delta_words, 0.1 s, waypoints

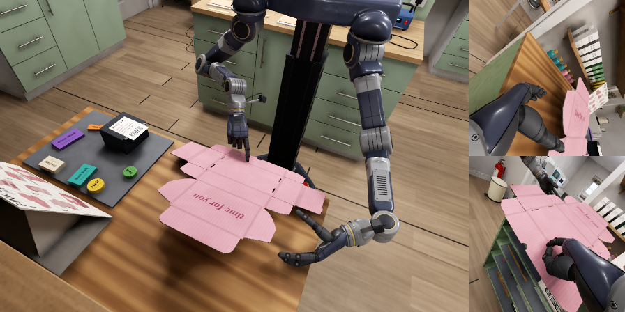R 56 766 746, 3 98 -20, 9 -20 -98, 0, tips 33 79 95, 29 112 120, 6 40 64, -10 38 59, -22 37 55. L 176 671 348, -90 0 44, 40 -41 82, 96, tips 15 13 123, 21 -106 124, 4 -106 125, -12 -106 122, -27 -102 104. Base. Camera 1609, 3 73 68, 100 -4 0

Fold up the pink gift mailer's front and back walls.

R down 1 tipaway 0t500499500i499496501m500500500r500499500l501500501 L away 1 tipaway 0t500500500i500499500m500500500r500500500l499498499 B500500500
